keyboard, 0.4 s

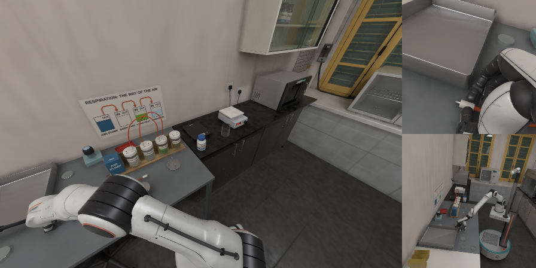R -711 721 244, -34 91 -23, -56 0 83, 1, tips 25 49 154, 26 80 157, 9 62 105, -14 57 94, -30 55 85. Base. Camera 719, 0 61 79, 100 0 0

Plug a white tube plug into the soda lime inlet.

> x1 thumb 3 20 -10 index 4 -17 -11 middle 0 0 -7 ring 0 0 -6 little 1 1 -5
